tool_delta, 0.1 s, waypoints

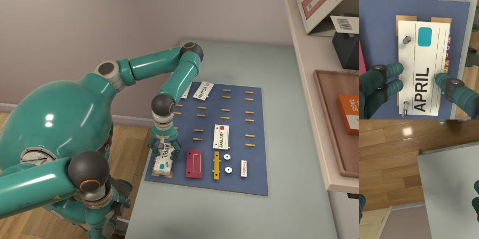R -163 681 321, 0 100 0, 27 0 96, 126, tips 0 -75 146, 12 74 147, -12 74 147. L -55 882 711, 0 100 -3, -99 1 15, 38, tips 0 28 146, 12 -27 147, -12 -27 147. Base. Camera 1754, 0 70 71, 100 0 0

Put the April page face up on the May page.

R500500500 L499500494500500500485t500501499i500497499m500497499 B500501500
